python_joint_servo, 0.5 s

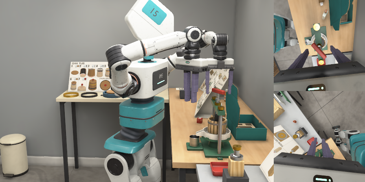R joints 149 53 -124 94 -57 104 -33, 410 -330 352, 0 -1 -100, -93 38 -1, 22. L joints 130 15 -107 83 -51 91 -5, 442 47 307, 0 0 -100, 92 38 0, 98. Torso joints 385. Base. Camera 782 -1581 679, -43 88 -22, 90 44 -1
right.servo_j([2.603, 0.919, -2.164, 1.632, -0.993, 1.822, -0.581])
right.gripper.move(0.022)
left.servo_j([2.270, 0.265, -1.872, 1.449, -0.898, 1.582, -0.095])
left.gripper.move(0.098)
torso.move(0.385)
base.move(0.000, 0.000, 0.000)

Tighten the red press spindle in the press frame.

right.servo_j([2.603, 0.918, -2.164, 1.631, -0.992, 1.823, -0.581])
left.servo_j([2.402, 0.209, -2.063, 1.443, -0.731, 1.483, 0.847])
